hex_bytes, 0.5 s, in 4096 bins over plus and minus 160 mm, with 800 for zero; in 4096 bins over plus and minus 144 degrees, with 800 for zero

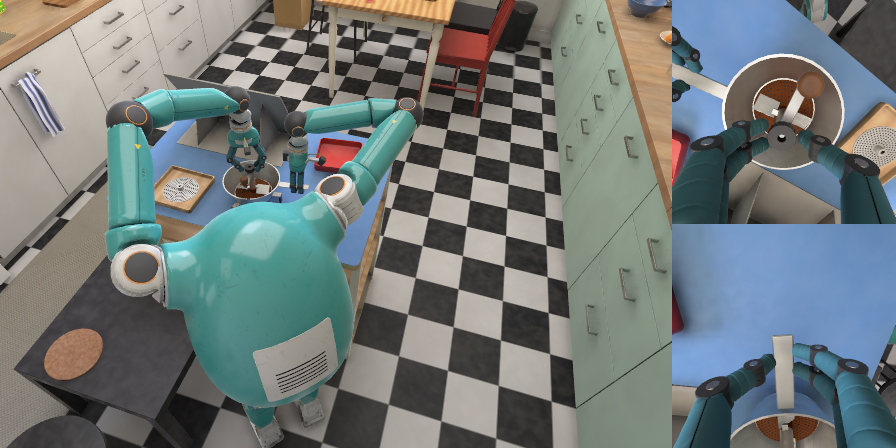R -86 945 970, -1 100 0, -12 0 -99, 16, tips 0 -17 144, 12 16 146, -12 16 146. L -243 887 990, 1 100 0, -97 1 -25, 31, tips 0 24 145, 12 -25 147, -12 -23 146. Base. Camera 1031, 2 76 65, 100 -3 0

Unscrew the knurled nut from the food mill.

800800800800800800FDE8008008008008008008008008007F17F97FB7FF803ACFBD3800814800800800800800800800800800800
